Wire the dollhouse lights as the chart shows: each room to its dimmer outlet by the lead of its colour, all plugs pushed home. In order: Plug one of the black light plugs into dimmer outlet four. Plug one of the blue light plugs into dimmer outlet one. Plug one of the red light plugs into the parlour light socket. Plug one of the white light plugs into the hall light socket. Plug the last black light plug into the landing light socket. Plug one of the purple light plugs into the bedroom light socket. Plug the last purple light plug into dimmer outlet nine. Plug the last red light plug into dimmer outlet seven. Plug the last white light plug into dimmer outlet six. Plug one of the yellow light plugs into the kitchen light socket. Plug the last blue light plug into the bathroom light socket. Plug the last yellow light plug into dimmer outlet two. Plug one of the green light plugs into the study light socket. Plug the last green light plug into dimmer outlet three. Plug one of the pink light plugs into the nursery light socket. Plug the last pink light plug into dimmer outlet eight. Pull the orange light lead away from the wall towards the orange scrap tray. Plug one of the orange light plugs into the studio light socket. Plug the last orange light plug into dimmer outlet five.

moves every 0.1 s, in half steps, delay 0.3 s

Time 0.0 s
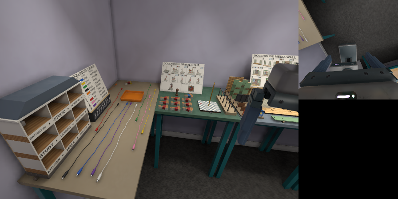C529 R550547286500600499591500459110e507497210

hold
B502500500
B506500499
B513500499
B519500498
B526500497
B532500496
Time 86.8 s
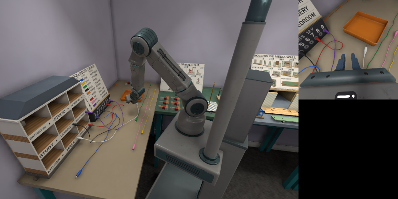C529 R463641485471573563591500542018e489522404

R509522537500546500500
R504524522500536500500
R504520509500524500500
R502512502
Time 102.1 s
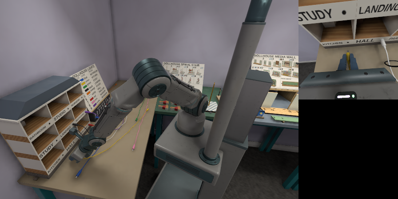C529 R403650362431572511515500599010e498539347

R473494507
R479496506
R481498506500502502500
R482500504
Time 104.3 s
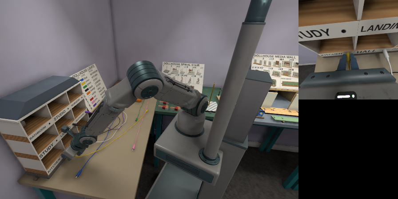C529 R394649364431572511516500599018e493541350

hold
hold
hold
R506494501
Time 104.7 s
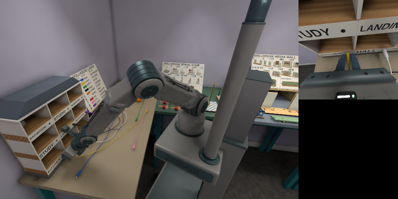C529 R394649364431572511516500599018e493541350

R516488499500500500503
R532480496500498500500
R544476493500492500500
R553474491500482500500
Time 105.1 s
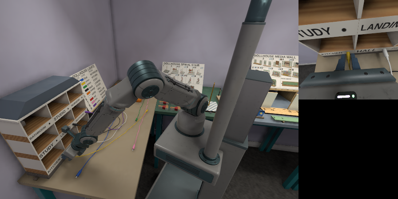C529 R395648364431572511516500599021e494540350

R561480490500470500500
R567488487500458500500e506440570
R569492486500450500500
R570494484500446498500
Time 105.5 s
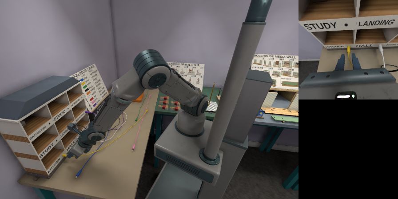C529 R406643362430572503504500600021e499530355

R570494484500444498500
R567494480500442500500
R563494479500442500500
R547496472500444498500
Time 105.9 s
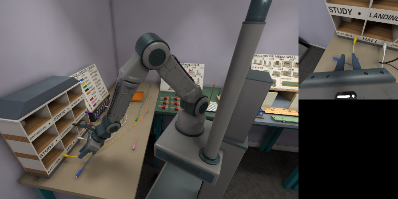C529 R420642359434572478468500595021e498521371

R526500466500444498500e480502553
R495506466498444498500e465518550
R472514473500444498500
R455518489500448500500
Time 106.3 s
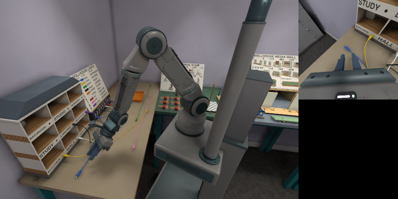C529 R430641353448572455434500575021e496518384

R451520502500452500500
R462518505500462500500
R474514505500474500500
R488506502500486500500
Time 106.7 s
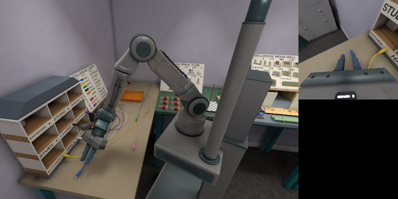C529 R423644350468572439412501547021e486526393

R496502501
hold
hold
hold
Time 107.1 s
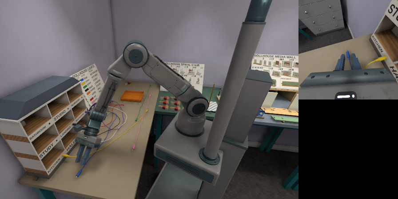C529 R419646351476572435407501536021e482530394

R498508492
R495516485
R493530475
R491536473
R494540481
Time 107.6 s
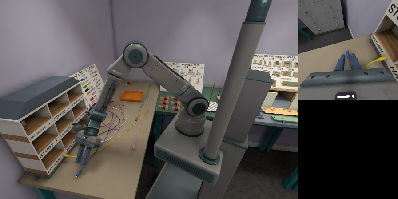C529 R419647350476572435407501536021e481531393

R496532491
R500522500
R500512502
R500506502
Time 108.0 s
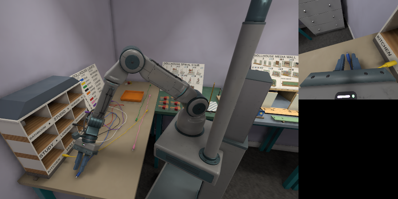C529 R417654345476572435407501536021e477537392

R500502500
hold
hold
R500498500500500500478
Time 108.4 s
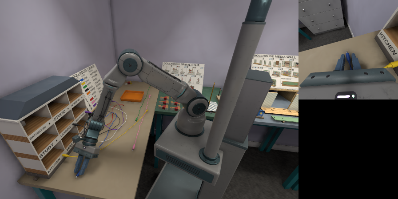C529 R417656345476572435407501536021e476538392

hold
hold
hold
hold
hold
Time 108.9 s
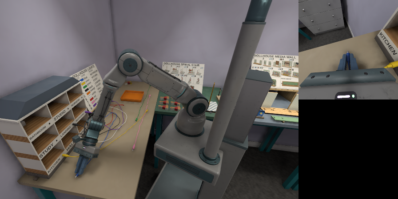C529 R417656345476572435407501536010e476538392

R502490502
R504476501500502500500
R507454503500510500500
R509436502500520500500
R505418505500536500500
R500412512500548500500
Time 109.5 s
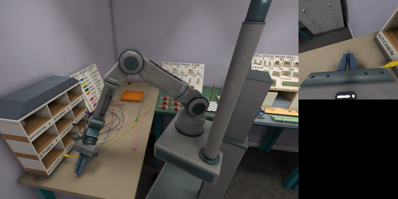C529 R418652345474572436408501538010e479534392

R496410519500554500500e578426484
R491410524500556500500
R487410527500558500500
R487410529502558500500
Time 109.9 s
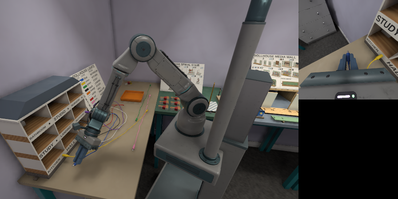C529 R418635348456572446423501564010e493520391

R488410531502558500500
R487412529500560500500
R483416530500560500500
R475424527500558500500
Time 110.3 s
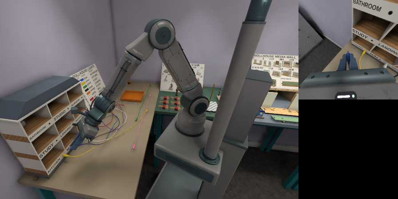C529 R416617353439573469455500589010e509509387

R460444526500556500500
R448466525500552502500
R451484518502540502500
R462494512502528502500
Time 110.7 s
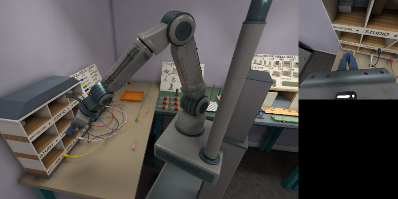C529 R411602359432573495494501600010e520506376

R479498508
hold
hold
R502500500500500500500
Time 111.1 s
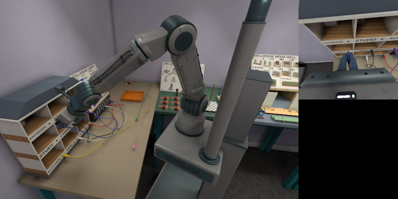C529 R403600362432572511515500599010e517511366

hold
R496498501
R491496504
R483496505500502498500
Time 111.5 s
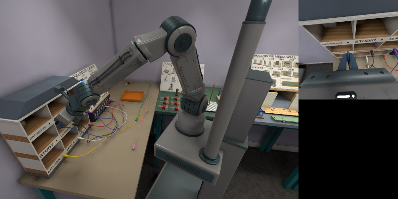C529 R403600362432572511515500599010e517511366

R477494507499502496500
R473494505
R477496507
R480498504
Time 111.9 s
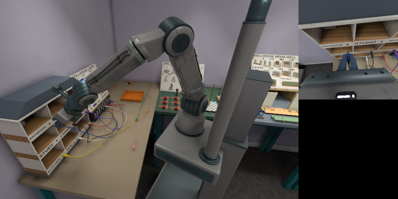C529 R400599363433573511516499599010e514512368

R482498504
R482500504
R482500504
R478500504500500500500
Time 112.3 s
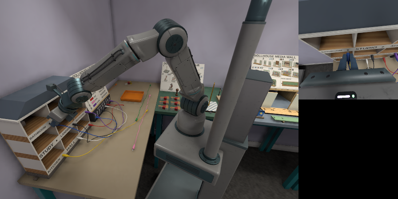C529 R395599364433574511516500599010e511513370

R474500505
R473500505
R470500504
R476500505
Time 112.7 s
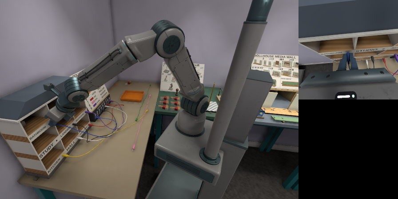C529 R394599364435575511516499599010e509514371

hold
hold
R490500502
R500500500
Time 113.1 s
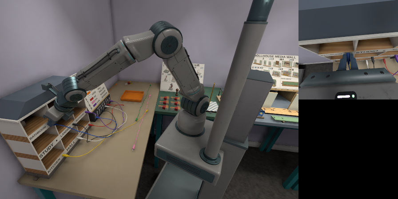C529 R393599364435575511516499599010e507514372

R504500499
R504500499500500502510
R502500502500500500509
hold
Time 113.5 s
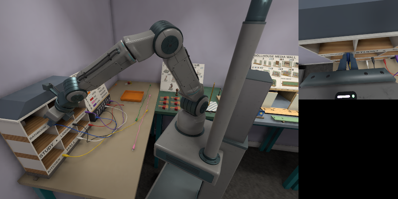C529 R393599364433574511516500599010e509514371

hold
R502500498
hold
hold
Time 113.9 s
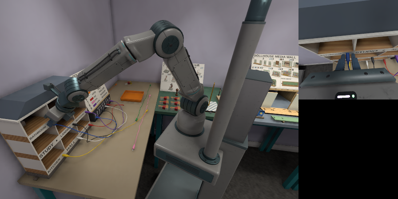C529 R393599364433574511516500599019e509514371

hold
R508494500
R518488498
R536478495500502500500
R552476496500506500500
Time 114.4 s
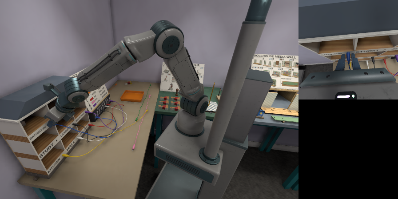C529 R394599364433574511516500599019e510513370

R573480496500514500500
R589490499500522500500
R604500500500530500500
R611506504500534500500e579484476
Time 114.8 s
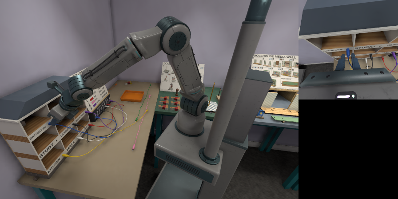C529 R402595363434574512518500598019e519509369

R606514520500536500500e568488484
R593520539500536500500
R576528562502538500500
R563534581502538500500
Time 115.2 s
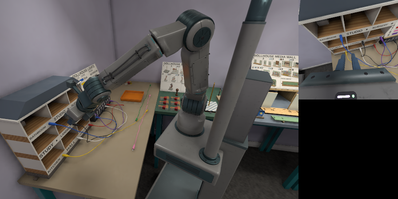C529 R422595363437574525537500593019e534506365

R556538595502536500500
R554540597500536500500
R554540597500536500500
R552540598500536500500
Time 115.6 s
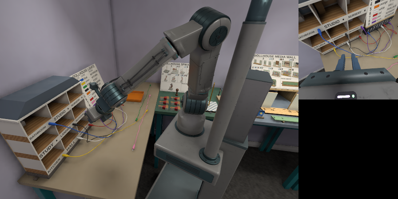C529 R437600377445573541559500580019e540506362

R552538598502536500500
R552538598502534500500
R554538595500534500500
R552538598500536500500
